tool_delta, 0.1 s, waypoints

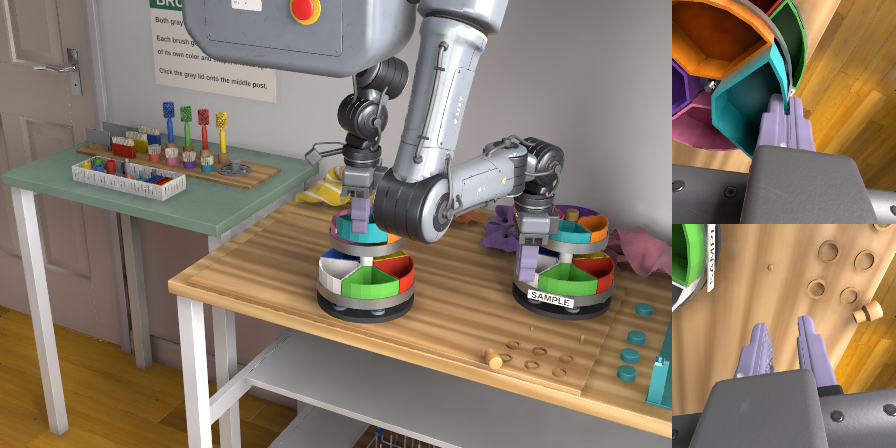R 346 686 1334, 0 100 0, -8 0 -100, 24. L 50 627 1397, 0 100 0, -24 0 -97, 3. Base. Camera 830, 0 41 91, 100 -1 0

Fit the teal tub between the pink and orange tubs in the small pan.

R501500499 L499500517500500500497 B501499500
